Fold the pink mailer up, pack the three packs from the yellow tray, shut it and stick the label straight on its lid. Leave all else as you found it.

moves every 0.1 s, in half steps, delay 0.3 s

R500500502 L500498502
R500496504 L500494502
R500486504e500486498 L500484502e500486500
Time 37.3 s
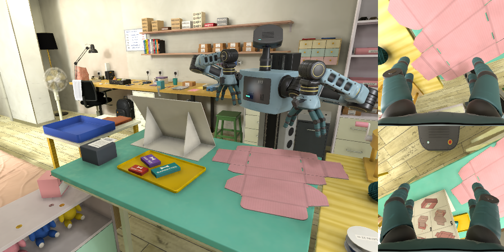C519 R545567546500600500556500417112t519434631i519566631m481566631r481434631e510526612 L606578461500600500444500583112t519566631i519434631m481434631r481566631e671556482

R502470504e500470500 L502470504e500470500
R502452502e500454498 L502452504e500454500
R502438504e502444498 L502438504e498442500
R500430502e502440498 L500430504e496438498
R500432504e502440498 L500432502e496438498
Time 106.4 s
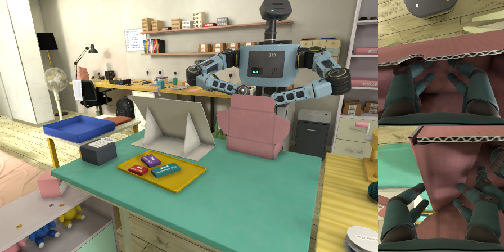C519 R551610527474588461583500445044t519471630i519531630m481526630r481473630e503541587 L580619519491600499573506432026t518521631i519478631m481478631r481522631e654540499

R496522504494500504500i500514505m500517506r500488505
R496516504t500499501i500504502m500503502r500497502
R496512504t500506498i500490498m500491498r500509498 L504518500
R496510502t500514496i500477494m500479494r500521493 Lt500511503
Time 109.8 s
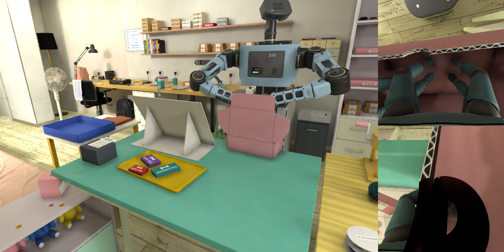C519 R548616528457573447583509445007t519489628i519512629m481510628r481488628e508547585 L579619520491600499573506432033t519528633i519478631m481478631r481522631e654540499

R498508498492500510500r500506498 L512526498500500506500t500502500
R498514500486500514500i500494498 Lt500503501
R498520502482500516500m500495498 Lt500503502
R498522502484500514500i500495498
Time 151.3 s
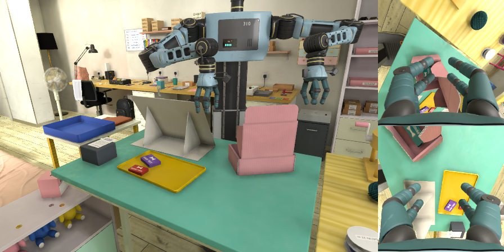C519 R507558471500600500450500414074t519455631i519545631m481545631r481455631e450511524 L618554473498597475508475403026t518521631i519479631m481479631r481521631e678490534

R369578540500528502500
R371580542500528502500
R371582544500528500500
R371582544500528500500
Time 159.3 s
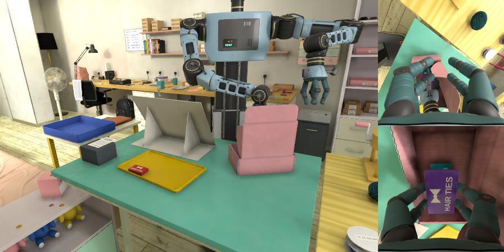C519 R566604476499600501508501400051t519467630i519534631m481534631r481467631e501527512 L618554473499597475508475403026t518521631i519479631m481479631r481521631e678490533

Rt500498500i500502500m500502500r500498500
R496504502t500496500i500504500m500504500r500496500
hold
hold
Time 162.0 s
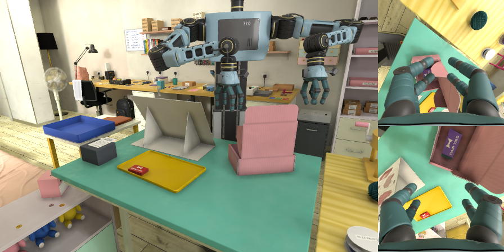C519 R528556473500600500546499411088t519448631i519552631m481552631r481448631e462510512 L618554473498597475508475403026t518521631i519479631m481479631r481521631e678489534

R352530480500476500500
R356542488500476502500
R358554492500478502500
R364562498500478502500
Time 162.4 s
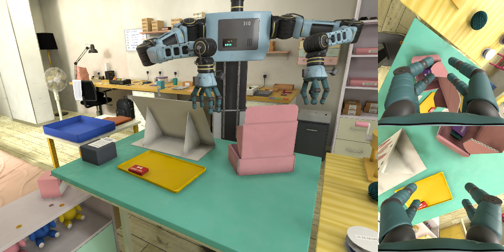C519 R506558468501600500557499418088t519448631i519552631m481552631r481448631e449505521 L618554473498597475508475403026t518521631i519479631m481479631r481521631e678489534

R366568500500478502500
R368570502500478502500
R368572502498478502500
R368572504498478502500
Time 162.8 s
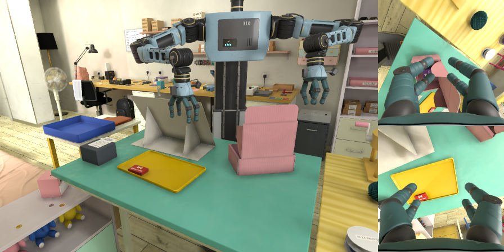C519 R487566467501600500565500424088t519448631i519552631m481552631r481448631e443503528 L618554473499597475508475403026t518521631i519479631m481479631r481521631e678489534

R368572504498478502500
R370574504500478502500
R374578505500478500500
R386590503500480500500
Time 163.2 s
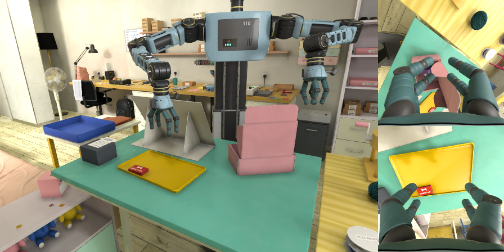C519 R465578467500600500575500434088t519448631i519552631m481552631r481448631e438502536 L618554473499597475508475403026t518521631i519479631m481479631r481521631e678489534

R404604503498484502500
R432622502498490502500e535548471
R460628503498494502500e547556463
R482598504
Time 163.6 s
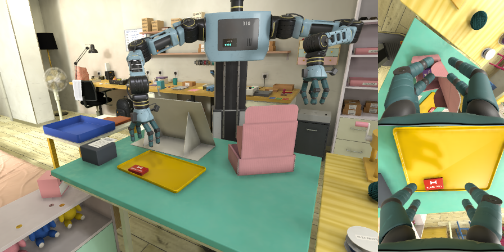C519 R448590467501600501581500441088t519448631i519552631m481552631r481448631e439504537 L618554473499597475508475403026t518521631i519479631m481479631r481521631e678489533

hold
hold
R502506502
hold
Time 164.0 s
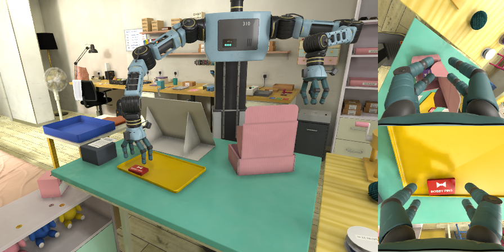C519 R441608467501600500583499445088t519448631i519552631m481552631r481448631e445512532 L618554473499597475508475403026t518521631i519479631m481479631r481521631e678490533

hold
hold
hold
hold
R504498502
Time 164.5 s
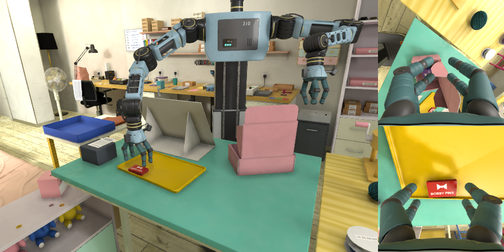C519 R441609467500600500583500444088t519448631i519552631m481552631r481448631e446513532 L618554473499597475508475403026t518521631i519479631m481479631r481521631e678490533

R504498500
R504498500
hold
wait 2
R502526502
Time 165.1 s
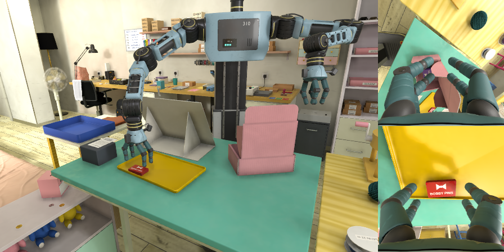C519 R441609467500600500583500444088t519448631i519552631m481552631r481448631e446513532 L618554473499597475508475403026t518521631i519479631m481479631r481521631e678490533

R502552502t500501500i500499500r500501500
R502562502t500505501i500494501m500494501r500506501
R502552504t500503500i500497500m500497500r500503500
R500532504t500505501i500494501m500494501r500506501
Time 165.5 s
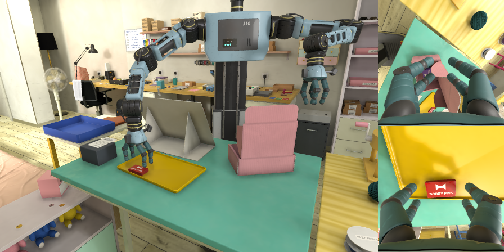C519 R441612467500600500583499444088t519448631i519552631m481552631r481448631e448515531 L618554473499597475508475403026t518521631i519479631m481479631r481521631e678490533

R500516504t499500500i500501500m500501500r500499500
Rt500499500i500501500m500501500
Rt500504499i500497499m500497499r500503499
Ri500497499m500497499r500503499
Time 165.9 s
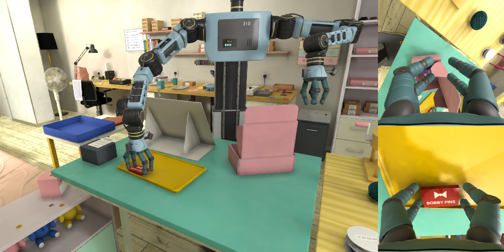C519 R441619467500600500583500445079t519452631i519548632m481548632r481453632e452518529 L618554473499597475508475403026t518521631i519479631m481479631r481521631e678490533

Rt500505500i500496500
Rt500506500i500495500m500495500r500505500
Rt500506500i500495500m500495500r500505500
Rt500501500i500495500m500499500r500505500
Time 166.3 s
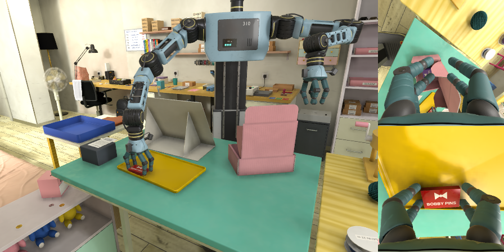C519 R441619467500600500583500444073t519456631i519545631m481546631r481455631e453519528 L618554473499597475508475403026t518521631i519479631m481479631r481521631e678490533

Rt500502500i500498500m500497500r500503500
Rt500505500i500492500m500491500r500509500
Rt500509499i500486499m500485499r500515499
Rt500510499i500484499m500483499r500517499
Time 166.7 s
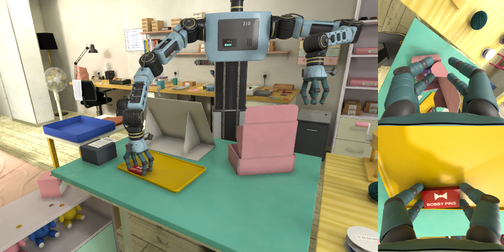C519 R441619467500600500583500444067t519459631i519542631m481545631r481457631e453519528 L618554473499597475508475403026t518521631i519479631m481479631r481521631e678490533

R502494502
R502476502t500504500
R502456502
R500438502
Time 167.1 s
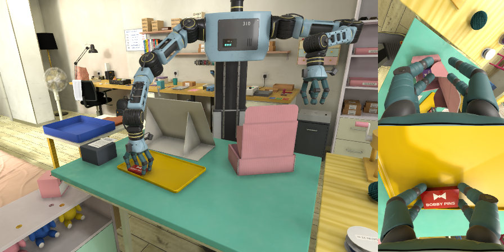C519 R441619467500600500583500444054t519468630i519538631m481541631r481456631e452519528 L618554473499597475508475403026t518521631i519479631m481479631r481521631e678490533

R500432504
R500448504
hold
R502486502
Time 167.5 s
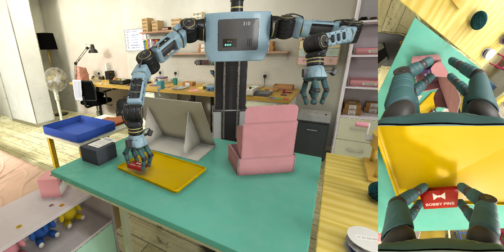C519 R441612467500600499583500444053t519469630i519537631m481540631r481456631e447515531 L618554473499597475508475403026t518521631i519479631m481479631r481521631e678490534

hold
hold
R500498502
hold
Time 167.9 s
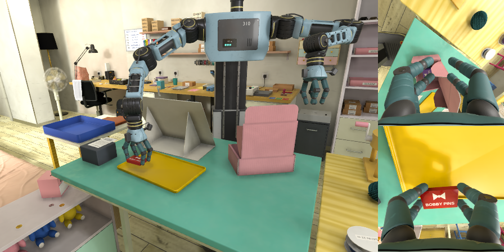C519 R441608467500600500583500444053t519469630i519537631m481540631r481456631e445513533 L618554473499597475508475403026t518521631i519479631m481479631r481521631e678490533

hold
hold
R500500502
hold
hold
R500498502
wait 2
R510454502500494500500
R524412503500488500500
R552384501500484500500
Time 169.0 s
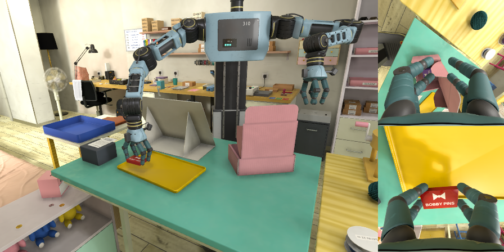C519 R441608467500600500583500444053t519469630i519537631m481540631r481456631e445513533 L618554473499597475508475403026t518521631i519479631m481479631r481521631e678490533

R578384502500484500500
R604396503500484500500e480460505
R618406501500484500500
R628412502502484500500
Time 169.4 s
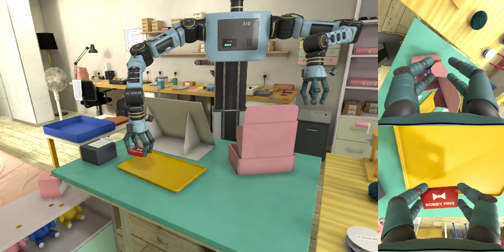C519 R447594467500600500587500450052t519469630i519537631m481540631r481456631e440506536 L618554473499597475508475403026t518521631i519479631m481479631r481521631e678490533

R630416502502482498500
R632418504502482498500
R632418504500484498500
R632418504500484500500
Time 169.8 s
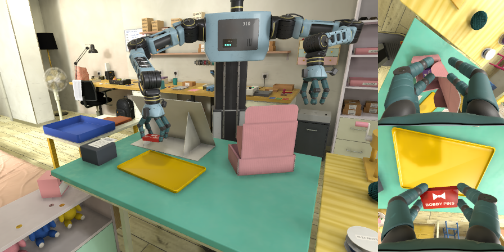C519 R465581467499600500591500458052t519469630i519537631m481540631r481456631e439502535 L618554473499597475508476403026t518521631i519479631m481479631r481521631e678490533

R632418504500484500500
R634424506500484500500
R636430508500482498500
R640442514500482498500e556506434
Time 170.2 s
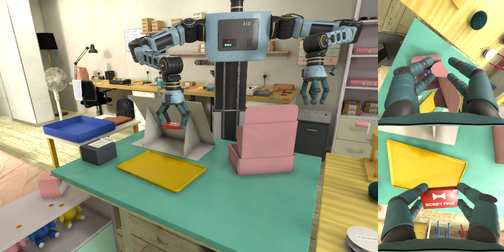C519 R485568467500600499594500466052t519469630i519537631m481540631r481456631e442503530 L618554473499597475508475403026t518521631i519479631m481479631r481521631e678490533

R644452520500482498500
R645466526502484500500
R647478532500484500500
R647490536500484500500
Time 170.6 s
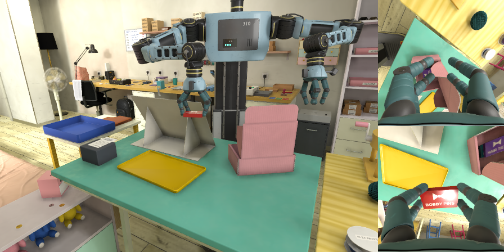C519 R507558468500600499597500475052t519469630i519537631m481540631r481456631e450504520 L618554473499597475508475403026t518521631i519479631m481479631r481521631e678489533

R645500540500482498500
R645508544500482498500
R643516544500482498500
R639532542500482498500
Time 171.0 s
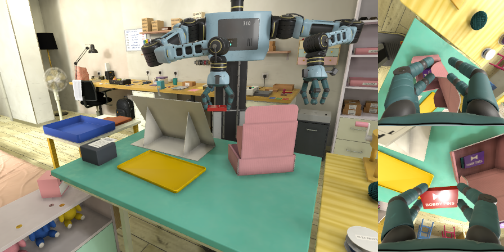C519 R529556473499600500599501483052t519469630i519537631m481540631r481456631e463507510 L618554473499597475508475403026t518521631i519479631m481479631r481521631e678489533

R631550536500482498500
R611578525500482498500
R588604514500482498500e582532498
R560626502498482498500
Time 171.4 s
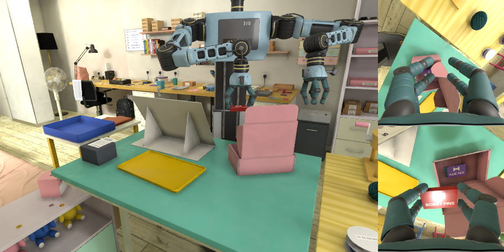C519 R549559479499600500600501492052t519469630i519537631m481540631r481456631e475510505 L618554473499597475508475403026t518521631i519479631m481479631r481521631e678489533

R540640493498482498500
R524646489498484498500
R514648488498486498500
R506646492
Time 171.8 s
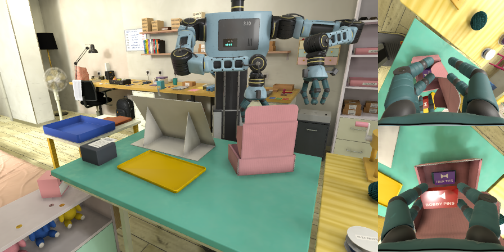C519 R563575480499600501600501501052t519469630i519537631m481540631r481456631e489515504 L618554473499597475508475403026t518521631i519479631m481479631r481521631e678489533

R502640496
R496614500
R494584502i500489499
R492548502t500496501i500495500m500493500r500512500
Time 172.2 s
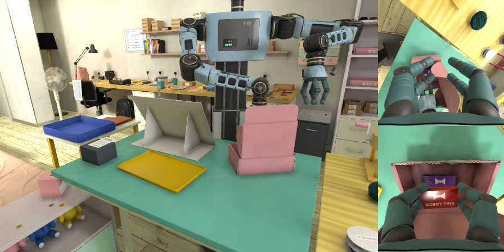C519 R566600478500600501600500508052t519469630i519537631m481540631r481456631e500523509 L618554473499597475508475403026t518521631i519479631m481479631r481521631e678490533

Rt500487501i500506500m500503500r500501500
Rt500481501i500513500m500510500r500494500
Rt500482500i500514500m500511500r500493500
R498500502t499488499m500510500r500493500
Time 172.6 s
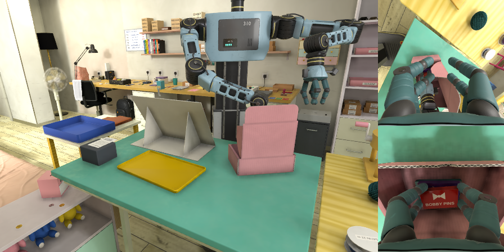C519 R566610478500600500600500509054t519467631i519538631m481541631r481455631e503526512 L618554473499597475508475403026t518521631i519479631m481479631r481521631e678490533

Rt500496500m500505500r500496500
Ri500501500m500501500r500499500
Rt500501500
hold
